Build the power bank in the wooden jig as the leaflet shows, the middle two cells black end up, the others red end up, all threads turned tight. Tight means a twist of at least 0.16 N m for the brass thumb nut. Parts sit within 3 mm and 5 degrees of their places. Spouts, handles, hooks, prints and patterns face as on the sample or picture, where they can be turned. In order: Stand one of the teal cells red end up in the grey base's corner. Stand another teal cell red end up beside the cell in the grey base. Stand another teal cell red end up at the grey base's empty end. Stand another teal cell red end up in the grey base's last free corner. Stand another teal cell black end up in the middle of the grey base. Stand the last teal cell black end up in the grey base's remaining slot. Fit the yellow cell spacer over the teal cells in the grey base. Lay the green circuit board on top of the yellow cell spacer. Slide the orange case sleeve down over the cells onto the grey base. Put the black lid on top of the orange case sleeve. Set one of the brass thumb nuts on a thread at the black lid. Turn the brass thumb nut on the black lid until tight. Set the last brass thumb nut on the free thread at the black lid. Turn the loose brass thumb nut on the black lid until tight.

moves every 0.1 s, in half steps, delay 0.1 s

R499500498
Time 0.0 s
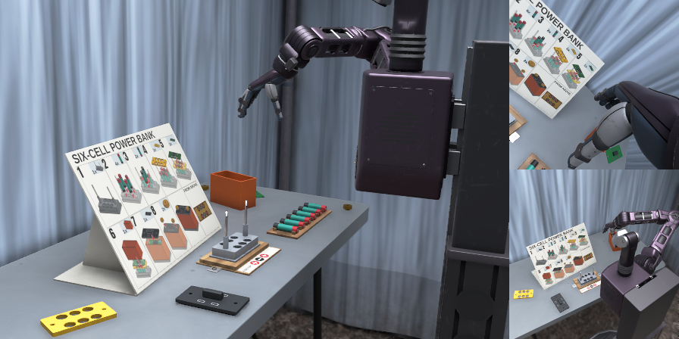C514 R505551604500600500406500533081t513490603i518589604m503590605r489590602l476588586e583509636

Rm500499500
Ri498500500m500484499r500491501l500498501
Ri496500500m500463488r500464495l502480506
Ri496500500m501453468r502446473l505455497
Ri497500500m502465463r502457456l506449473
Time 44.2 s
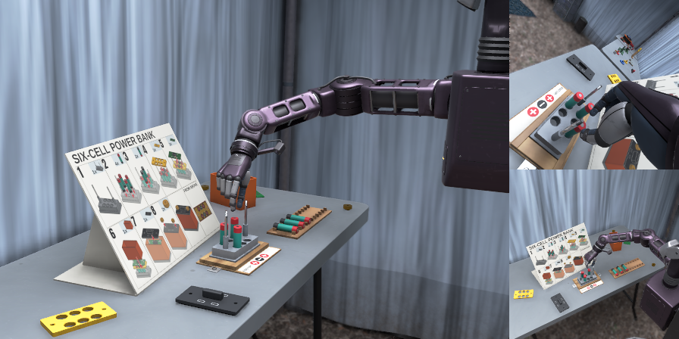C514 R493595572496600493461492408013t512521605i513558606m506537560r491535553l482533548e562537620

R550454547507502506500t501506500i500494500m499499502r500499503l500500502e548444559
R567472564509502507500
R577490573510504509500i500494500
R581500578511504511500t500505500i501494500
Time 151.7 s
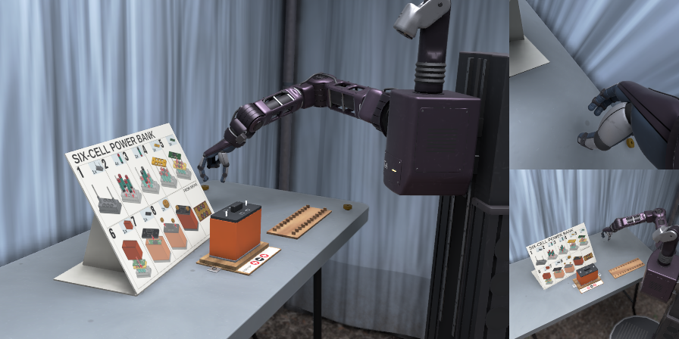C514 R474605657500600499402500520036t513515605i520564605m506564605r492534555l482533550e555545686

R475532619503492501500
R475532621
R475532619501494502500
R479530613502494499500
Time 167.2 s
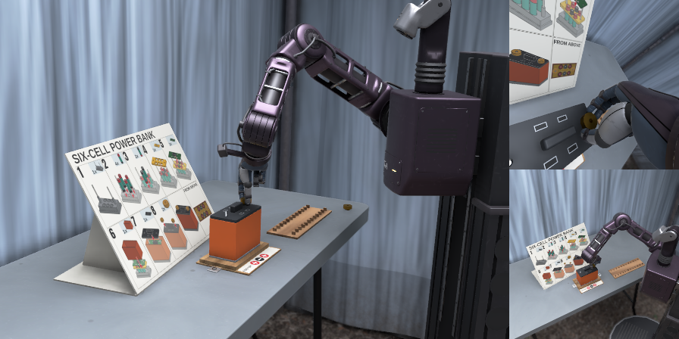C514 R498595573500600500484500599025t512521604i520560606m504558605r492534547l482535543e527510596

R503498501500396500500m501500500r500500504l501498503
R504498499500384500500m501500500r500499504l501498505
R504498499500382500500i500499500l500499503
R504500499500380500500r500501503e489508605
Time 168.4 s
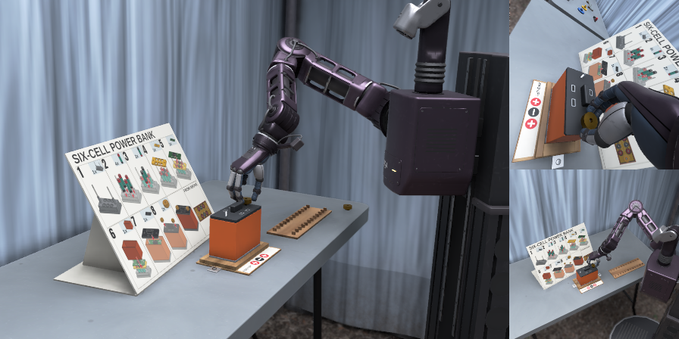C514 R498595573500600500416500446022t513523604i521556606m505558606r492534555l482533550e525518645

R502500499500496500500t500503499i499496499m500497499
R502500499t501507498i499494498m500494499r500500498l501500499
R501500497500506500500l501500498
R501500497500530500500t500508498i499493498r500500497
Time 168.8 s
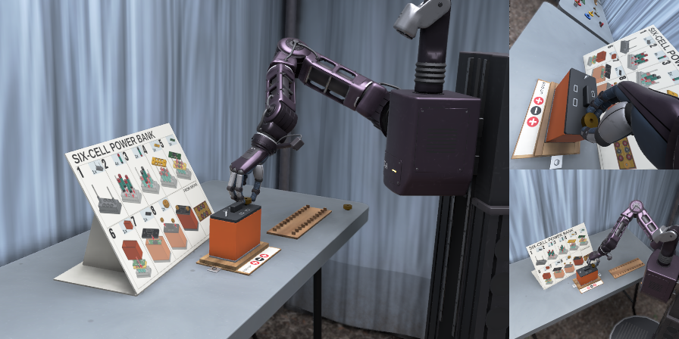C514 R499595573500600500417500444020t513524604i520556606m505557605r492534555l482533550e525518646

R501500497500556500500t500509498m500496499l500500498
R501500497500586500500r500500498l500500498
R501500497502606499500r500500498e482478402
R501500497502618499500t502510497m499495498r500500498l500500498e497450368
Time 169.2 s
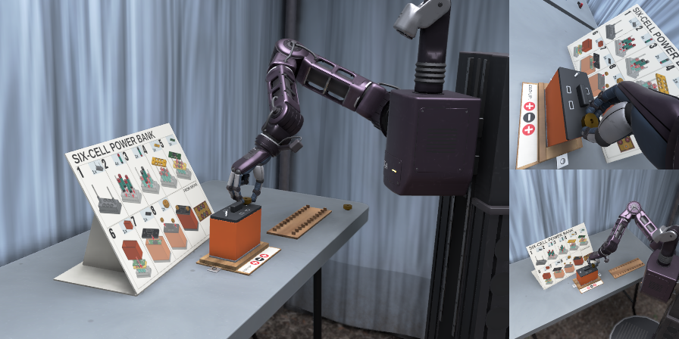C514 R498595573501600500402500482018t512524604i520554605m506557605r492533552l482533547e522518635

R502500499503622501500t502511497i499493498r500500498e510442357
R502498499501624502500t502513496m499494498r500500498l500501498e518454363
R500498500501622502500i499492498m500494498r500501498e522472378
R500498500501624502500l500501498
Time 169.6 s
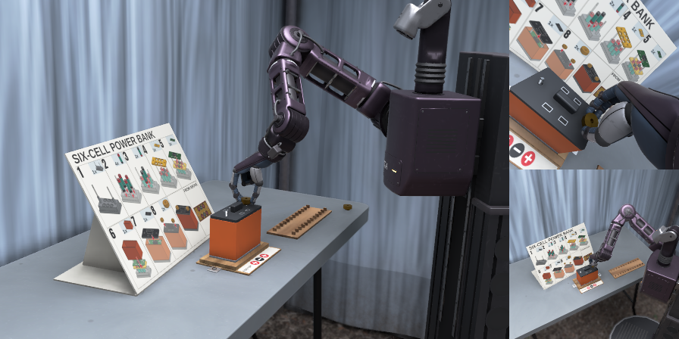C514 R498595573500600500418500557018t513525604i521554605m505556605r492533549l482534545e525509610

R502498499500620500500e508510420
R502500499500604500500e510508432
R502498499500580500500t501510497i498495498m500496498e516500440
R504498499500544500500t501503499i499498499m500498499
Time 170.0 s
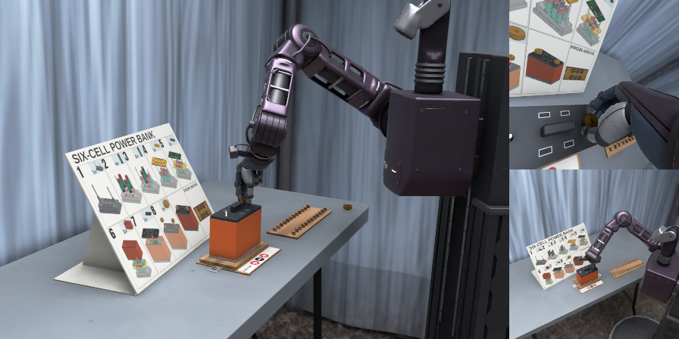C514 R498595573500600500472500596018t512525604i521554605m505556605r492534548l482535543e526510599

Rt500499500i500501500m500501500
R504500500500498500500t500497500i501503500m500503500
R504500500500490500500t500497500i501504500m500504500
R504500499500470500500i500503500m500503500e494500519
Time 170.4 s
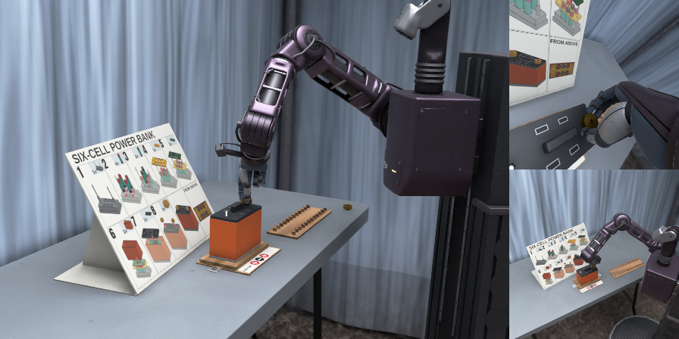C514 R498595573500600500490500600023t512522604i521556605m505558605r492534548l482535543e528510595

R502498499502446499500m500499500e487502539
R503500501500418500500t500499500i499502500m500499500r500500502l500499502e484500560
R503500501500396500500t500498500r500499505l500499504
R502498499500384500500e508472561
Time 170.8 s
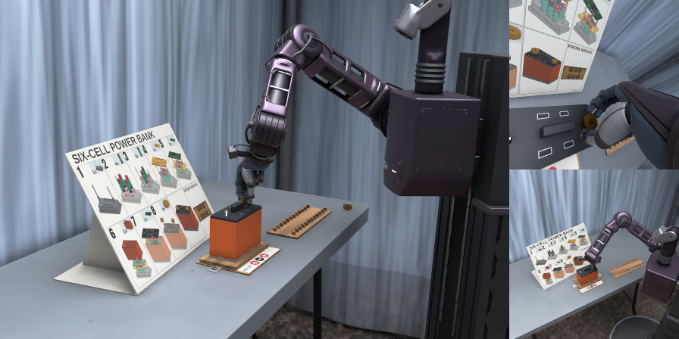C514 R498595573500600501460500592026t512521604i521559605m505559605r492534549l482534543e526510601

R504498499500380500500m500501500e505480575
R504498499500380500500r499500503l500499503e489508607
R502500499500380500500e484526628
R500500500498382501500e490542637
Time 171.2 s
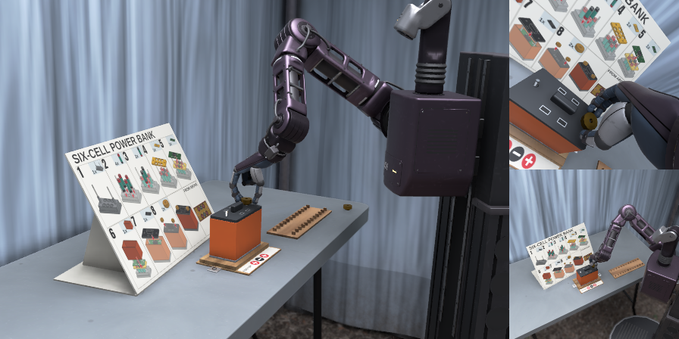C514 R499595573500600501404500529028t512519604i520560605m505560605r492533554l482533548e524509622

R500500500498384501500l501500501e500550635
R500498500498400501500e505550616
R500498500500420500500t500504500i500495500m500496500e509540584
R499500498500452500500
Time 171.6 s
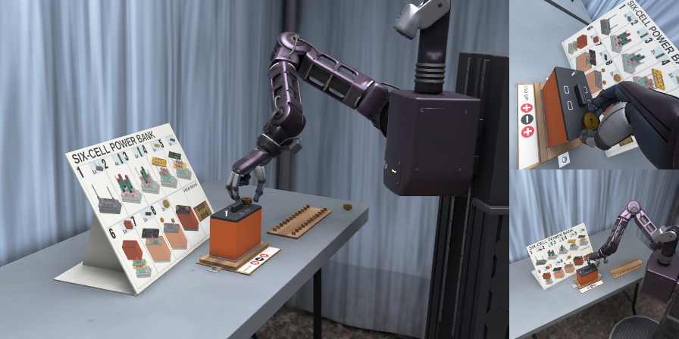C514 R499595574500600500409500459028t512519604i520560605m505560605r491533555l482533550e525517643

R500500496500476500500i500495500m500496500
R501500497500492500500t500503500i500501500m500496500
R502500499500496500500t501500500i499499500m500500501
R502500499500500500500t501505499i499497499m500498499r500501499
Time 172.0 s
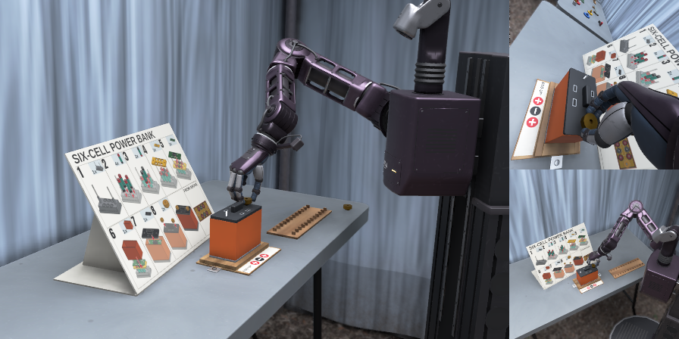C514 R498595573500600500417500444021t512522604i520556605m505556605r491533555l482533550e525519646

R501500497500506500500t501510497i499493498m500495497r500500498l500500498
R501500497500528500500t501509498m500495498r500500497
R501500497500554500500
R501498497500586500500t501509498r500500498l501500498e480494435
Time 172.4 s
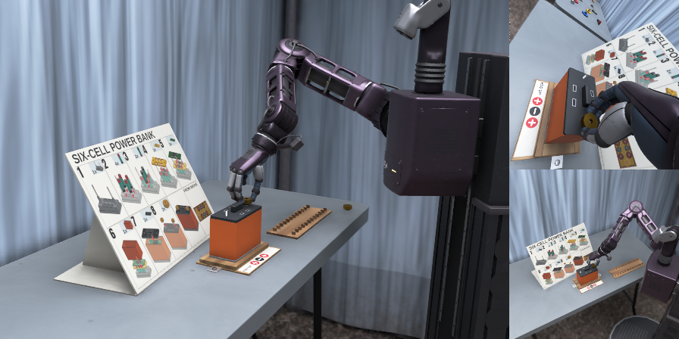C514 R498595573500600500412500453019t512524604i520555605m505556605r491533553l482533548e524519643

R503500497500608500500r500500498e481476400
R503500497502620499500t501511497i499494498m500495498r500500498l501501498e495450369
R501500497503624501500t502512497i499493499m500494498r500500498l500500498e508446358
R501498497503624501500t503513497r500500498l500500498e519454360
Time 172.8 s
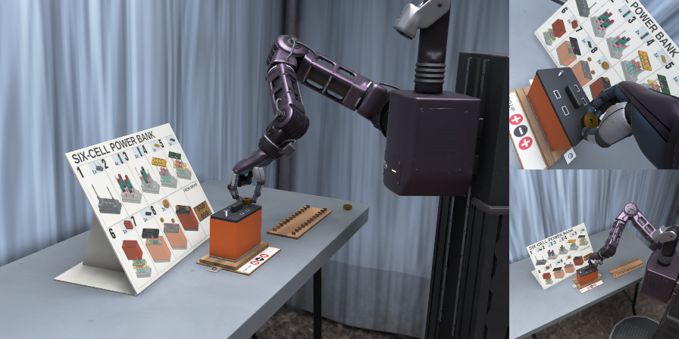C514 R498595573501600500402501520019t511524604i520555605m505555605r492533551l483533546e522512622

R501498497503624501500i499493498r500501498l500500498e521472376
R499498498500624500500i499492498r500501498e512498403
R499500498500620500500l500501499e508508420
R499500498500602500500e510508432
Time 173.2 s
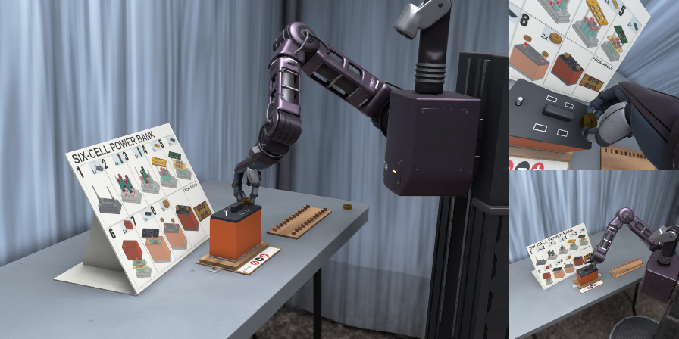C514 R498595573500600500440500580018t512524604i521555605m505555605r492534549l482533544e525509605

R499498498500580500500e516500440
R501498497500546500500i498493498r500501499l500501500
hold
R502500499
